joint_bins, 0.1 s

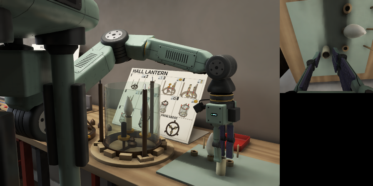R joints 24 122 97 101 59 74 -173, 329 -496 71, -4 -5 -100, 80 -60 0, 35. Torso joints 608. Base. Camera -378 -348 367, 98 12 -18, 12 -99 0

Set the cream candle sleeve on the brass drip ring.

128 128 130 128 127 127 129 75 127 128 128 128
